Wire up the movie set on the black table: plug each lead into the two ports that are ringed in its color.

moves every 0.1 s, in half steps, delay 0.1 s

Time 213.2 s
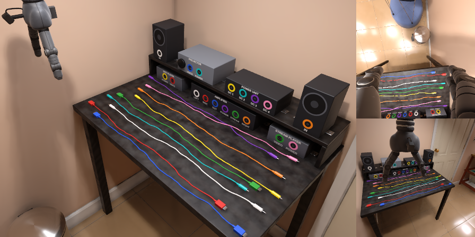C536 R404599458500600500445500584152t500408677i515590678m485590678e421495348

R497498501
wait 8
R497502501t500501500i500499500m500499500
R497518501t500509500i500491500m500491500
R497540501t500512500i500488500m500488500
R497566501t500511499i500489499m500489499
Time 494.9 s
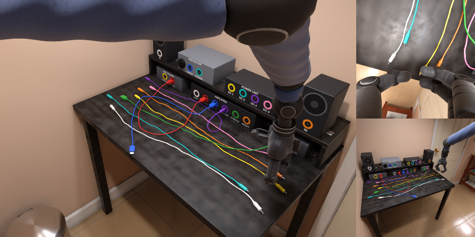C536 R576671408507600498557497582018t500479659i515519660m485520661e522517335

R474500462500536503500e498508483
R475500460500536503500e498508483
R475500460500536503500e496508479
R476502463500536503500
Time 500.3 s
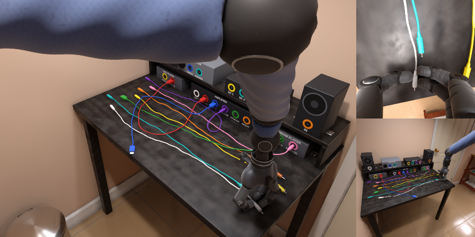C536 R562692399504600496590498544007t500483658i515510660m485515660e522525335

Ri500496501
Ri500496501
Ri500495500
Rt500504499i500498499m500497499
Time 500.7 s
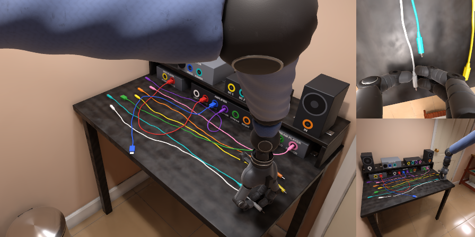C536 R562692399504600496590498544006t500482659i515506660m485515660e522525335

hold
R498496499t500505499
R498488499m500497499
R498478499i500498499
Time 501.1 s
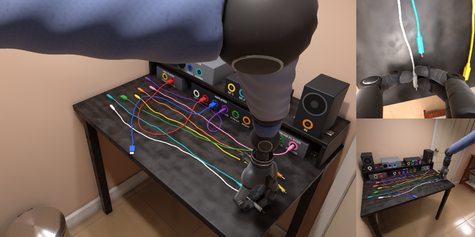C536 R562691399504600496590498544004t500484659i515507660m485514660e522525334

R497470500
R496470499t500504498i500497498m500496498
R497472498i500496498
R500480497
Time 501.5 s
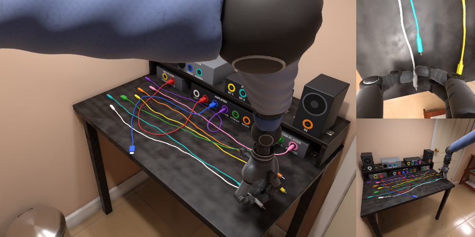C536 R562686399505600496590497544004t500484659i515507660m485514660e521523332

Rt500505498m500495498
R497496500t500505497i500495497
Rt500506497
Ri500494497m500494498
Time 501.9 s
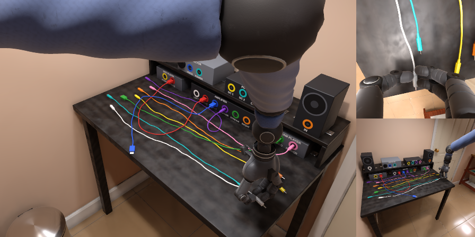C536 R562684399505600496590498544003t500484659i515507660m485514660e521522330

R497504500t500507497m500494497
R496516502t500507496i500493496
R498524503
R499522502t500508496i500492496m500493496
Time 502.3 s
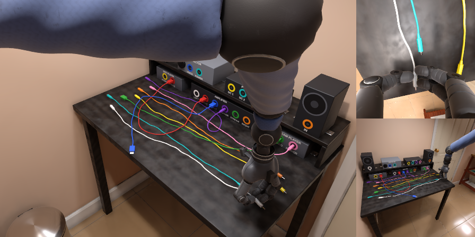C536 R562688399504600496590498544003t500485658i515507661m485513661e522523333

R498516499
R496512499t500509495i500492495m500492495
R496508499
hold
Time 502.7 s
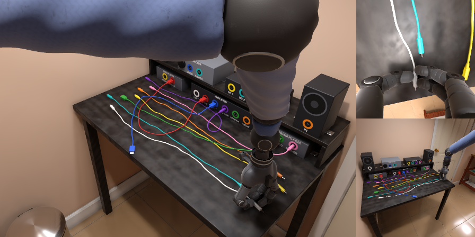C536 R562691399504600496590498544002t500485658i515506661m485513660e522524335

Rt500510495i500491495m500491496
Rt500511494i500490494m500490495
hold
Rt500510495i500492495m500492496
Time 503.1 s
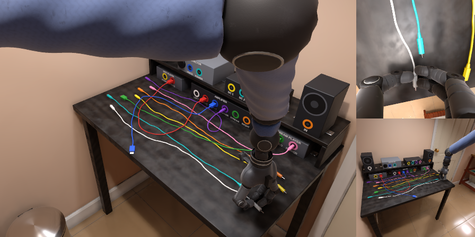C536 R562691399504600496590498544002t500485658i515506660m485513660e522524335

Rt500503497i500500497m500498497
Rt500496500i500510499m500504499
Rt500494501i500512500m500506500
Rt500493501i500512500m500507500
Rt500496501i500506501m500504501
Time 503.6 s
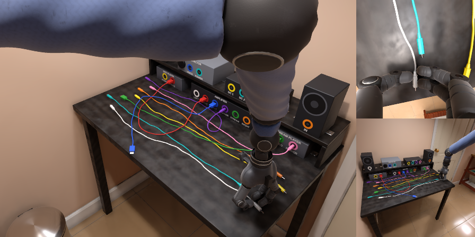C536 R562692399504600496590498544010t500482658i515514660m485516660e522524336

Ri500502500
hold
Rt500501500
hold
hold
R498498499
R498500499
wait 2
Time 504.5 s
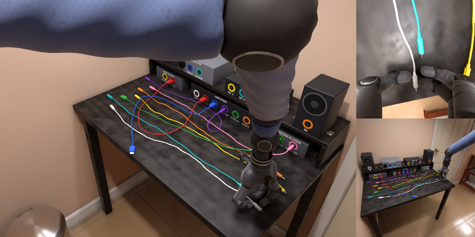C536 R562692399504600496590498544018t500479658i515520660m485520660e522524336

hold
Ri500500501
hold
Rt500499501
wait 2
R498500499500494500500
R498500499500488500500e502508507
R498500496500486500500i500501501
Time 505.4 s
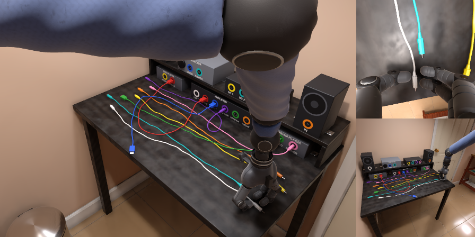C536 R562692399504600496588498547018t500479659i515519660m485520660e522524336

R498500496500488500500
R498500496500492500500t500499500
hold
hold
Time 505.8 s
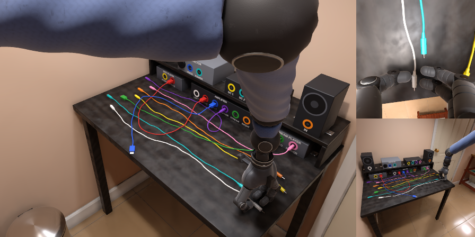C536 R562692399504600497585498553019t500479658i515520660m485520660e522524335

Rt500504501i500496501m500495500
Rt500505500i500495500
Ri500495500m500494499
Rt500504500i500495500m500494500
Ri500495500m500495500
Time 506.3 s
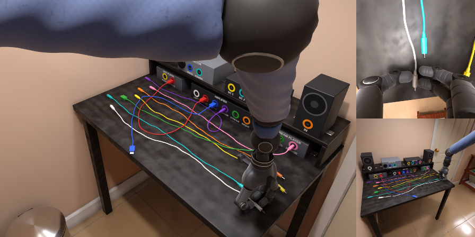C536 R562692399504600497585498553009t500483658i515515660m485515660e522524335

Rt500498500i500495500m500500499
Ri500495500m500501499
Ri500495500
Ri500495500
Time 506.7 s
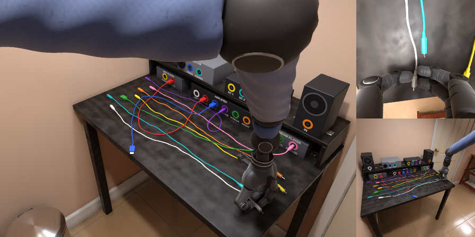C536 R562692399504600497585498553007t500483658i515510660m485514660e522524335

Ri500495500
Ri500495500
Rt500501500i500501500
Rt500510495i500494496m500493496
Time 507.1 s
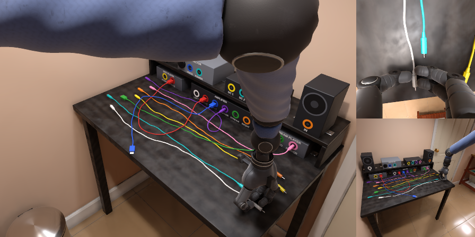C536 R562692399504600497585498553006t500481658i515506660m485514660e522524335

Rt500519489i500487491m500486492
Rt500524485i500482488m500481489
R497492500t500521487i500482489m500482490
R497484500t500521486m500482490
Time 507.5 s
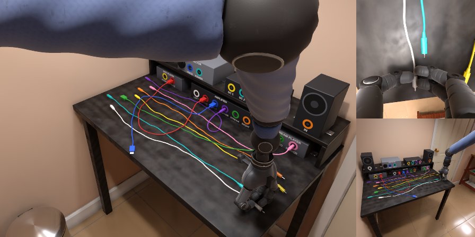C536 R562692399504600497585498553002t500485657i515507659m485512659e522524335

R498474499t500522485i500480487m500481489
R498468499
R497470498i500479487
R498476499
